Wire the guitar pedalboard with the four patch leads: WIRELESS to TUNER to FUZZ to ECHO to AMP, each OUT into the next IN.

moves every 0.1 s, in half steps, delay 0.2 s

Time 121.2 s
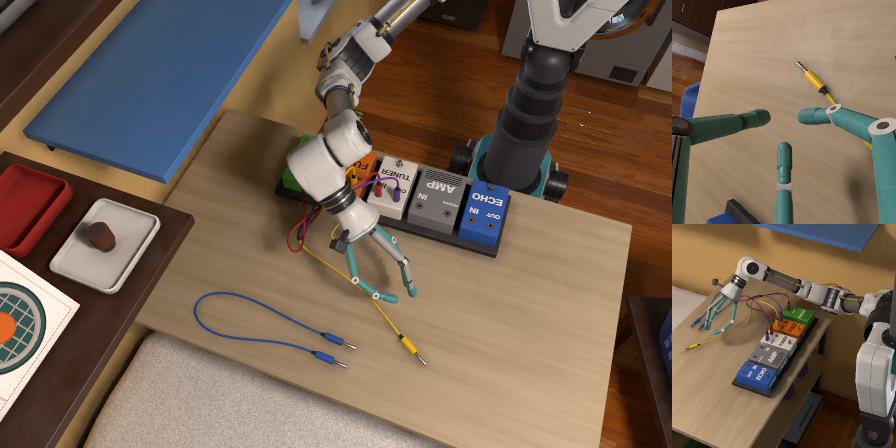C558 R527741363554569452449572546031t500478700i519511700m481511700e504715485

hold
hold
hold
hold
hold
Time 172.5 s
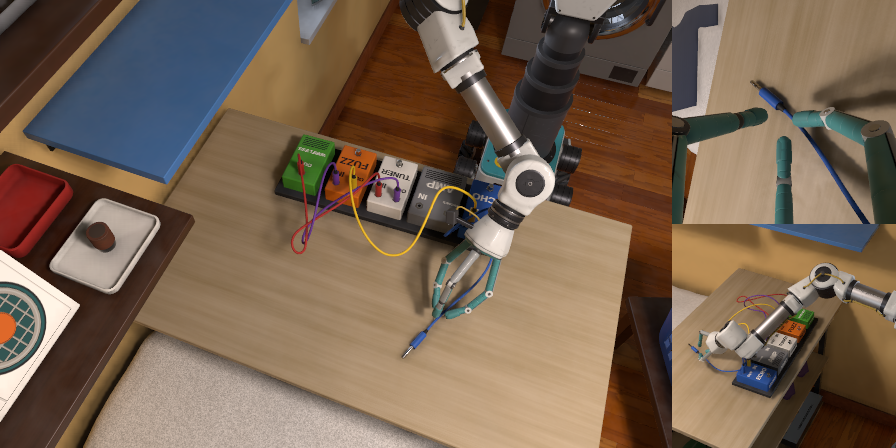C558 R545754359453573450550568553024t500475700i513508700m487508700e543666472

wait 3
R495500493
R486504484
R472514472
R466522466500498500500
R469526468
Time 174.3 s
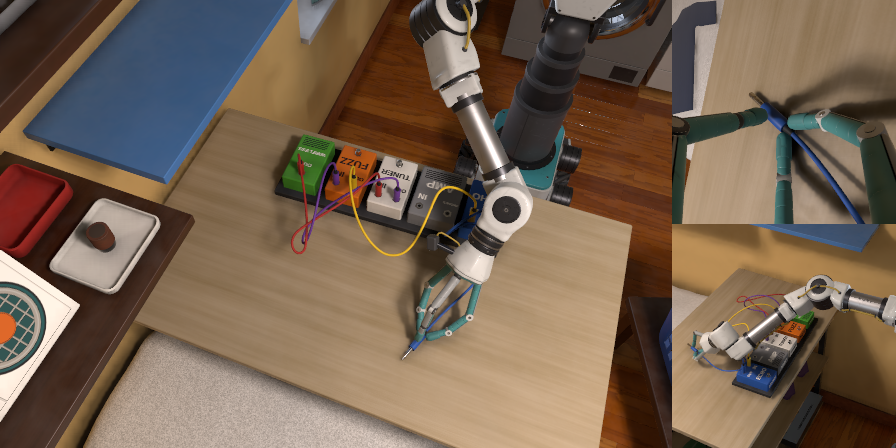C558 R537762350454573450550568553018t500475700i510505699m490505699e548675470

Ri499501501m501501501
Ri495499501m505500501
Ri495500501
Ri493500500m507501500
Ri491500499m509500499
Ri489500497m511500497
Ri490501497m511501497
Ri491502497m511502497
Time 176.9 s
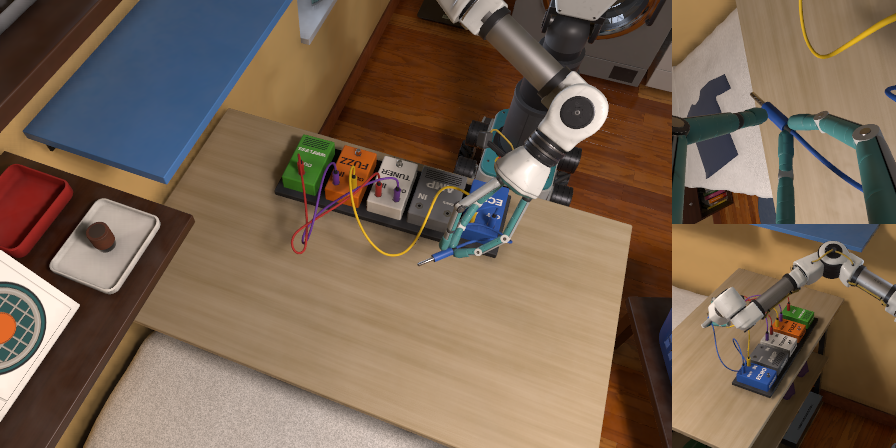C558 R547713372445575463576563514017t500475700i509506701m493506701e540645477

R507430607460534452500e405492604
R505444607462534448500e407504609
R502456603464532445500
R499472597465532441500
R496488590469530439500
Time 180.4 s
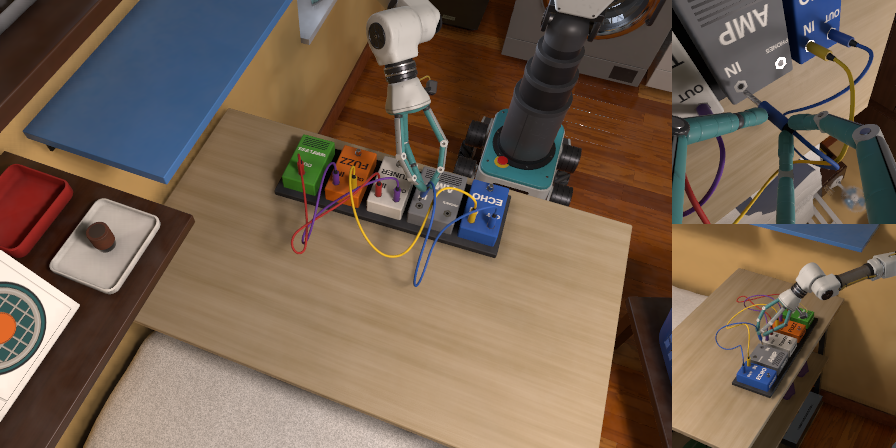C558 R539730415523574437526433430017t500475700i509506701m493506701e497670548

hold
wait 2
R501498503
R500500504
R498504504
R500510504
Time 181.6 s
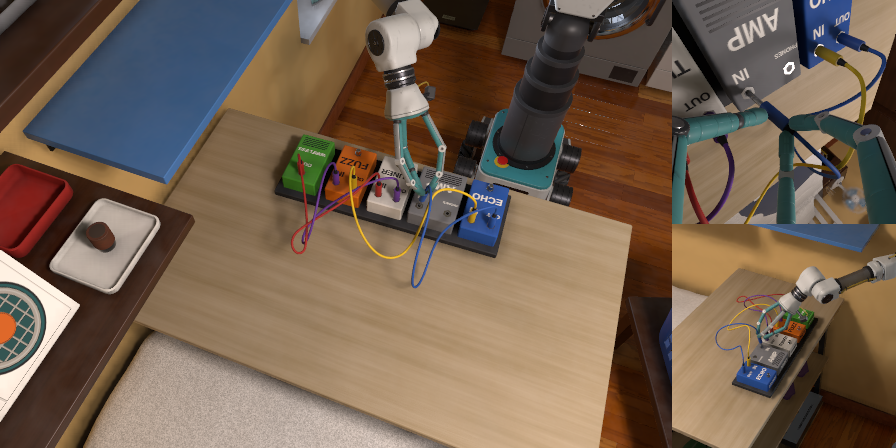C558 R539734415523574437526433430018t500475700i509508702m493508702e497672549

hold
hold
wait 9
R504488502
R504478502
R504476502
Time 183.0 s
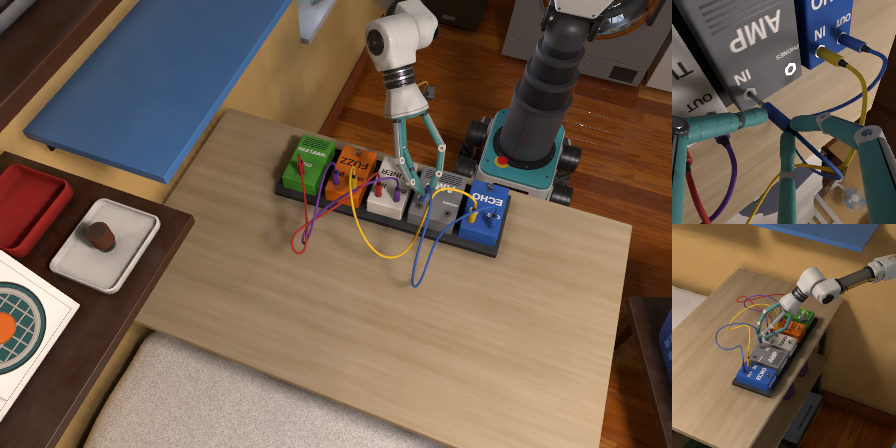C558 R539734415523574437526433431019t500475700i509509702m493508702e497672549

hold
hold
hold
hold
hold
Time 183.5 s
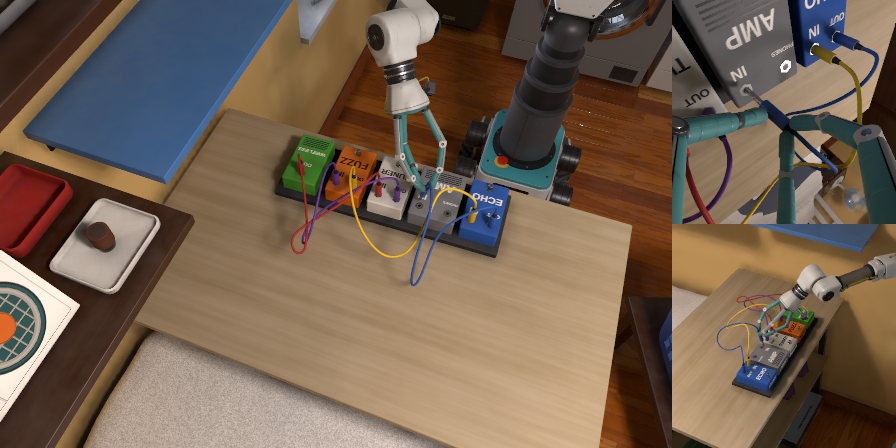C558 R539731416523574437526433430018t500475700i509508702m493507701e497671549

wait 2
R502500496
R502506492e499496493
R502512492
R502514496
R502512505
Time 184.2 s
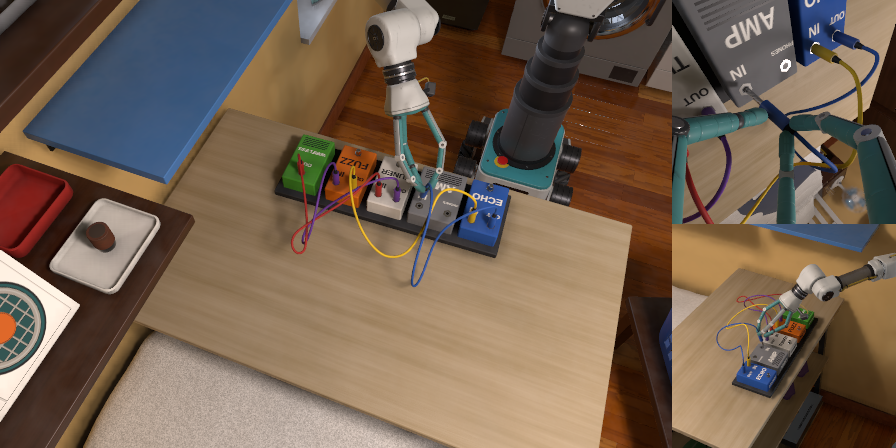C558 R539731415523574437526433430018t500475700i509508702m493507701e497671549

R502510510
R502508510
hold
hold
hold
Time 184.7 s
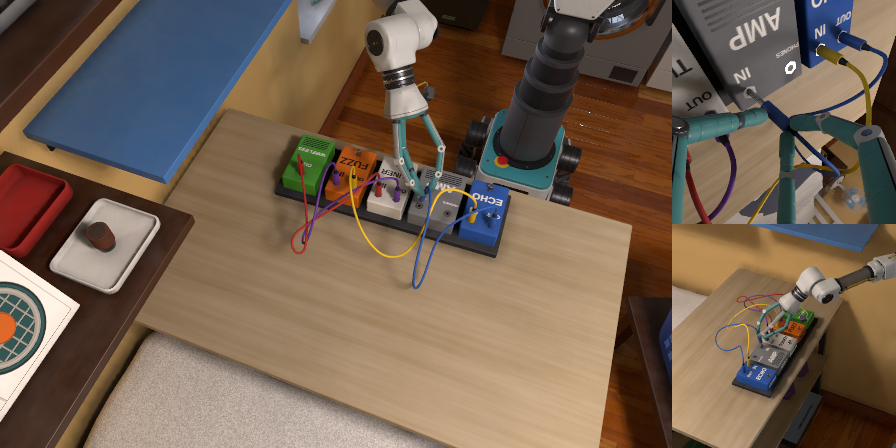C558 R539734415523574437526433431019t500475700i509509702m493508702e497671549

hold
hold
hold
R504490502
R504478502
R504476502
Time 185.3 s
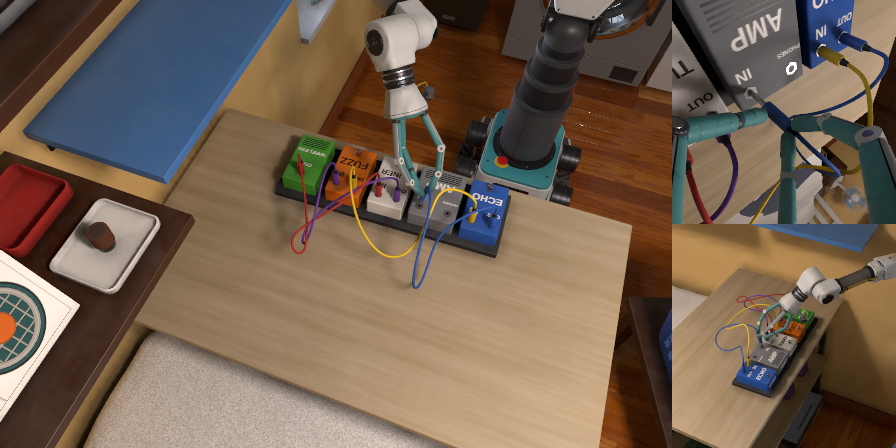C558 R539734415523574437526433431020t500475700i509510702m493509702e497671549

hold
hold
hold
hold
hold
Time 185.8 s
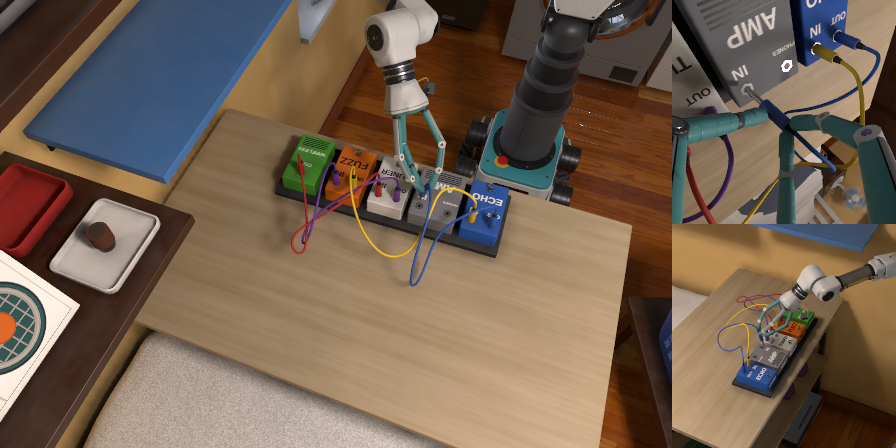C558 R539731416523574437526433430018t500475700i509508702m493507701e497670549

hold
hold
R503502495
R502506488
R502512488
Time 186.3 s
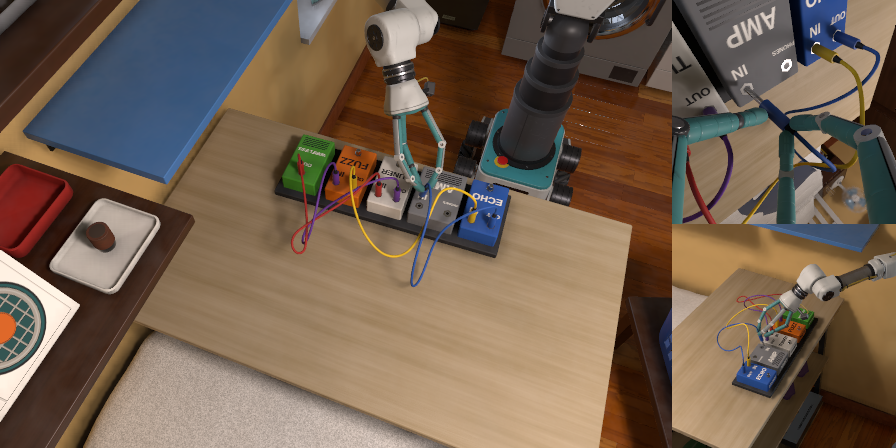C558 R539731416523574437526433430018t500475700i509508702m493507701e497670549

R501514494
R503514504
R502510510
R502506510
hold
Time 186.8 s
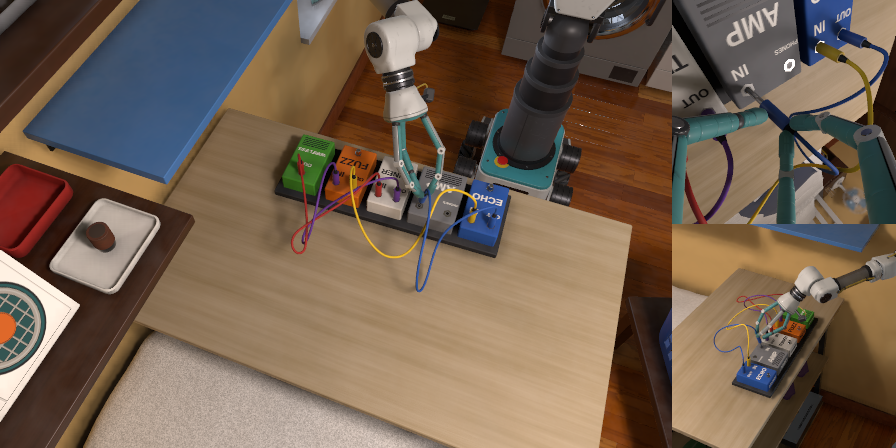C558 R538734414523574437526433430018t500475700i509508702m493507701e497671548

hold
hold
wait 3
R502498505
R503498508
R502500513
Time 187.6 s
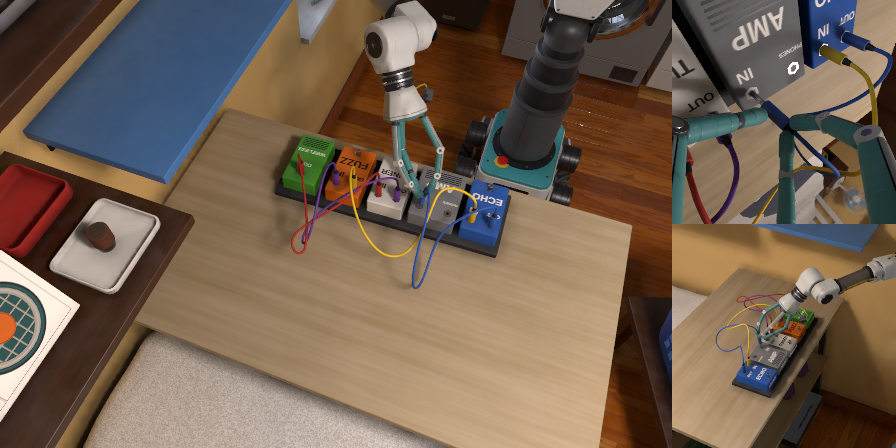C558 R538735415523574437526433430018t500475700i509508702m493507701e497671549

R502500513
R502504513
R501506512
R502514510
R500522509
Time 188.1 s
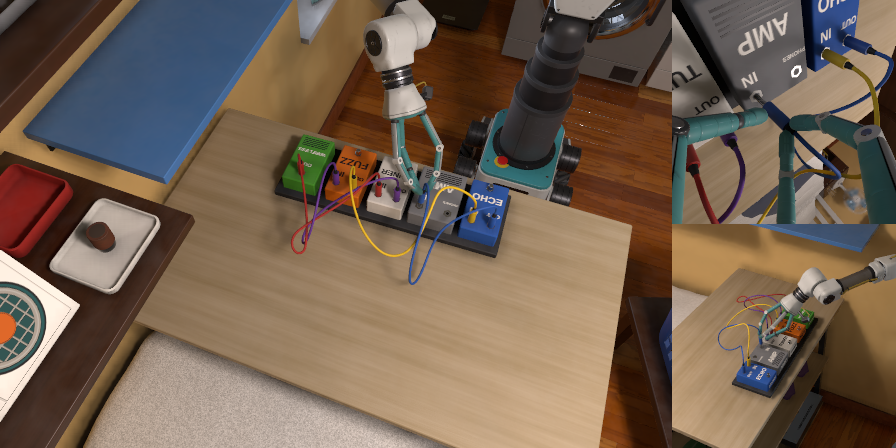C558 R538735417523574437526433430018t500475700i509508702m493507701e497672550

R501530507
R500536509
R500540509
R500542509
R501542507
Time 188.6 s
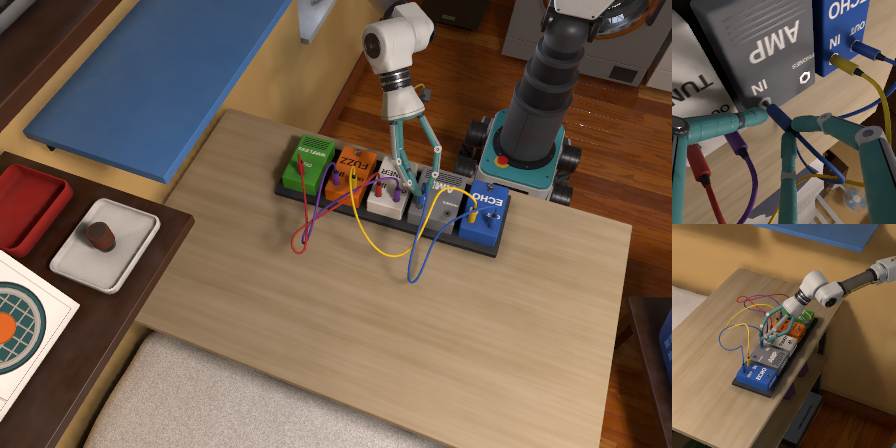C558 R538738418523574436526432431021t500475700i509511702m493510702e497673552

R502538505
R504516497
R507498495m506495499
R507488490m506495498
R507484490i492495498m507497498
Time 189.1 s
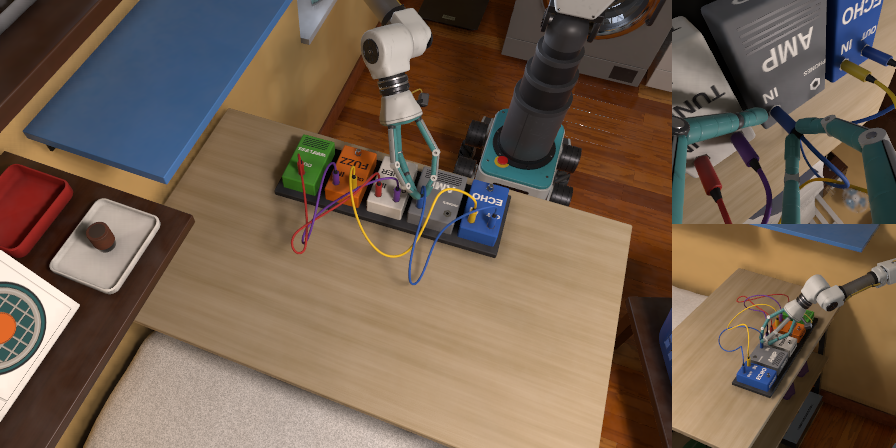C558 R537742419523573436525432432025t500475700i509514702m493514702e497674553

R505486494i493499498m508500498
hold
hold
hold
hold
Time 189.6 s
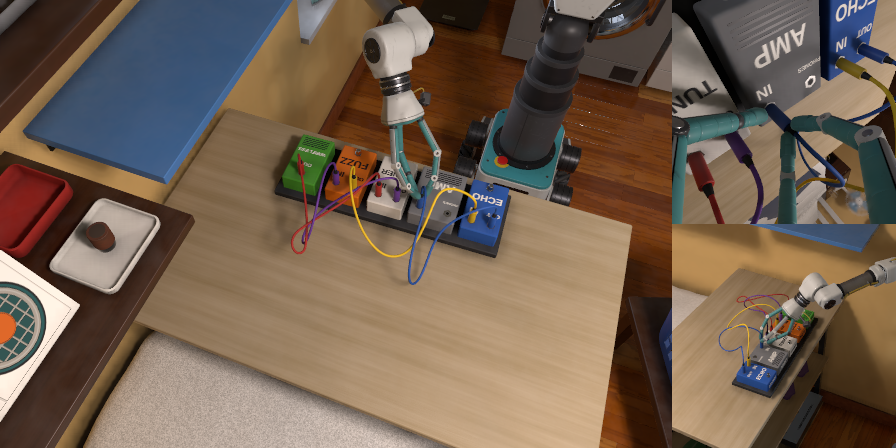C558 R538741418523574437525433430020t500475700i509509702m493509701e497674551

hold
R502480510t500504500i510502497m487502498
R498464521500502500500t500503500i513503497m484503497e499484529
R493442539500510500500i513502498e500480543
R495426549502516501500i503501500m497501500e500478556
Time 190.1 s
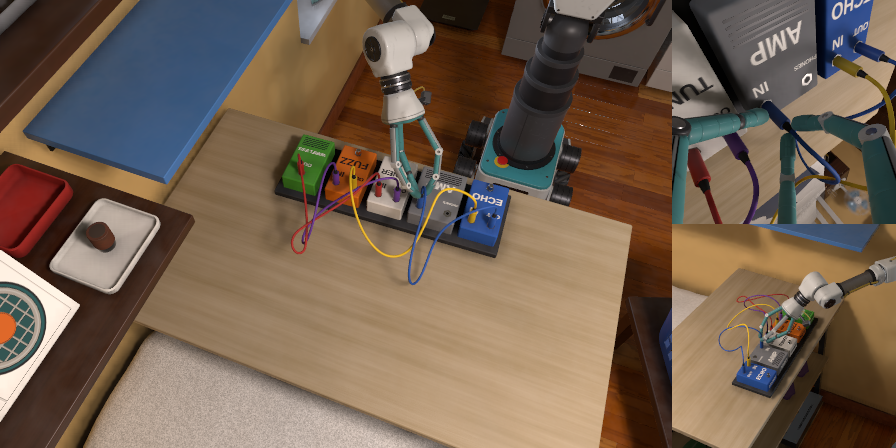C558 R538739418523574437526433430024t500478700i513510699m487510700e497673551

R496408550502522501500m502500501e501478555
R501396550502524501500i498500501e502476553
R504390545500524500500
R505392541500522500500m501500500
R506422528500516500500i499500500
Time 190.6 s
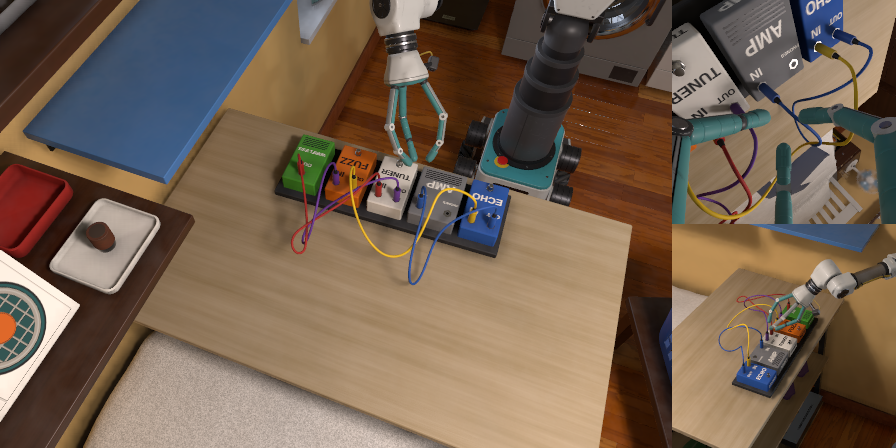C558 R536722427515575435517433427032t500478700i520511699m480511699e497669561

hold
hold
hold
R504496502
hold
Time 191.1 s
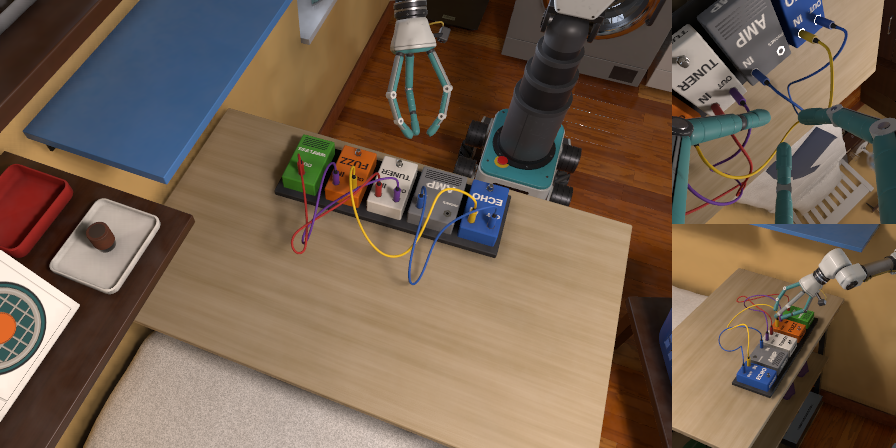C558 R536710432509574434510433426031t500478700i519511699m481511699e497666565

R505480507500502500500t500494500i505502500m496503500
R506448514500508500500t500489500i509505500m491505500
R508426520500510500500t500485500i513507500m487508500
R509424521t500484500i514508500m485508500
R508444515500504500500t500484500i515509500m485508500
Rt500484500i515509500m485508500
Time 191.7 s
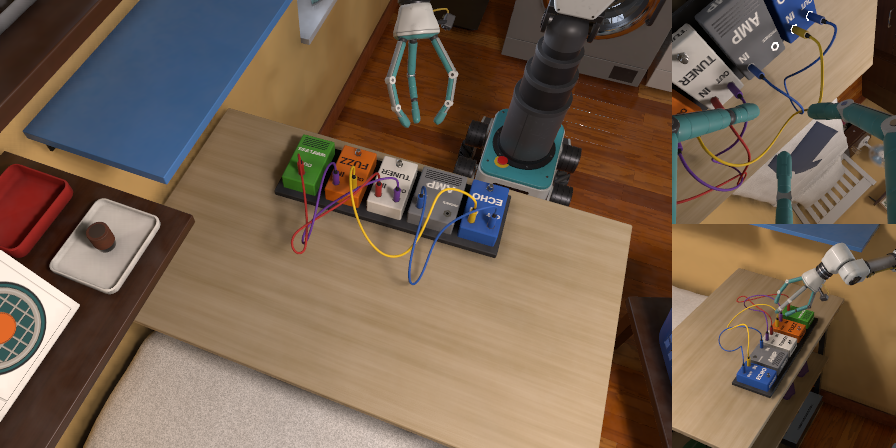C558 R536702434506574433507433426058t500464700i531518700m469518700e497665565

Rt500484500i515509500m485509500
R504494502t500484500i515508500m485509500
Rt500484500i514508500m486509500
Rt500484500i514508500m486508500
Rt500484500i514508500m486508500
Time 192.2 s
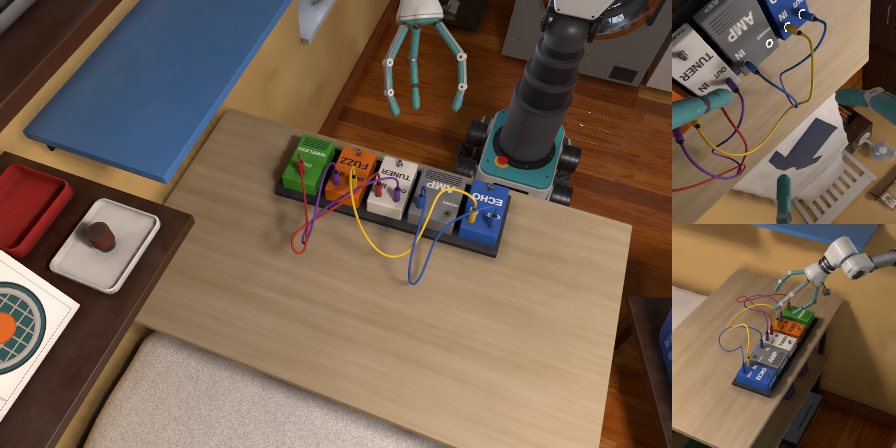C558 R536697435506574433506433426116t500436700i556532700m444532700e498663565

Rt500484500i514509500m486508500
Rt500484499i514509499m486508499
Rt500488499i511506499m489506499
Rt500494500i506503500m494503500
hold
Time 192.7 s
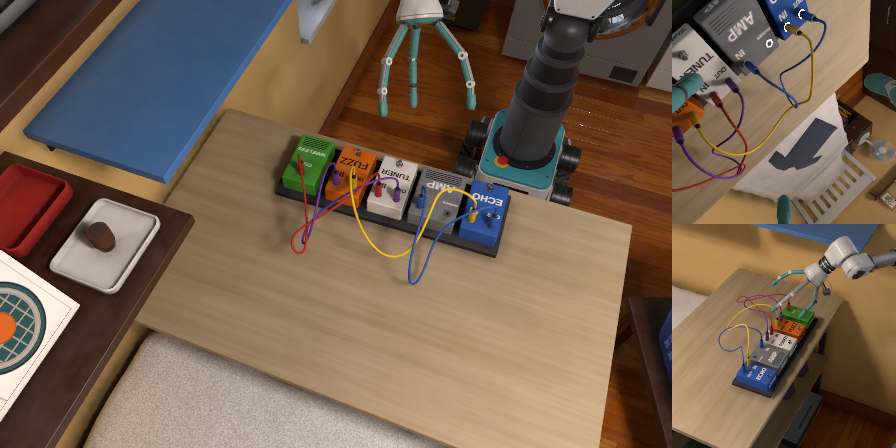C558 R536697435506574433506433426172t500407699i580547699m420546699e498663565

hold
hold
hold
hold
hold
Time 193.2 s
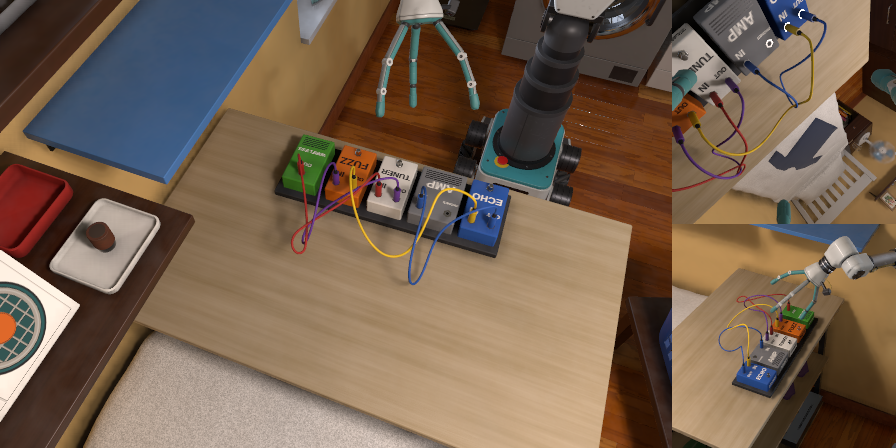C558 R536697435506574433506433426175t500404700i584548700m416548700e498663565

hold
hold
hold
hold
hold
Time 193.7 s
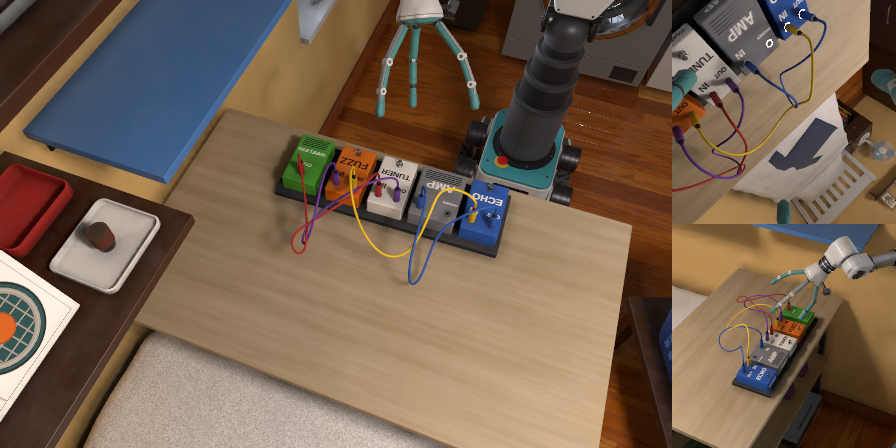C558 R536697435506574433506433426175t500404700i584548700m416548700e498663565

done
